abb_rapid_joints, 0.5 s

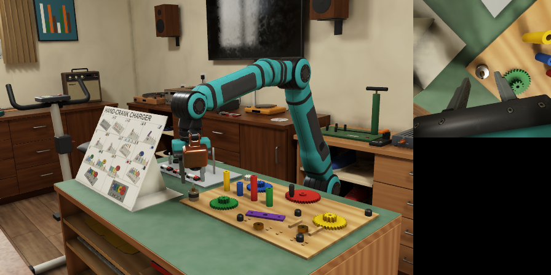R joints -9 21 80 0 79 -55, 855 123 78, 0 0 -100, -89 45 0, 48. Camera 1467 1043 446, -58 -79 -22, -80 60 -4
MoveAbsJ [-8.8,20.7,79.7,0.0,79.4,-54.7], vmax, fine, tool0;
g_MoveTo 48.0;

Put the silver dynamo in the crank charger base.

MoveAbsJ [-8.8,21.3,83.5,0.0,75.0,-54.7], vmax, fine, tool0;
